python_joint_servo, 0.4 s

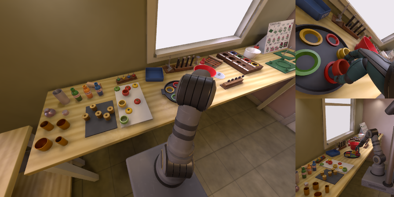R joints 25 19 -26 110 43 21 -45, 407 -335 56, 0 0 -100, 79 -61 0, 45, tips 13 10 105, 20 68 105, 6 67 105. Torso joints 494. Base. Camera 12 130 613, 61 -24 -76, -36 -93 0
arm.servo_j([0.432, 0.338, -0.455, 1.912, 0.744, 0.363, -0.782])
arm.gripper.move(0.045)
arm.move_thumb(0.013, 0.010, 0.105)
arm.move_index(0.020, 0.068, 0.105)
arm.move_middle(0.006, 0.067, 0.105)
torso.move(0.494)
base.move(0.000, 0.000, 0.000)

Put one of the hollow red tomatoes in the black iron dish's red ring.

arm.servo_j([0.470, 0.362, -0.414, 1.919, 0.797, 0.332, -0.838])
arm.gripper.move(0.030)
arm.move_thumb(0.014, 0.020, 0.104)
arm.move_index(0.020, 0.063, 0.105)
arm.move_middle(0.005, 0.061, 0.104)
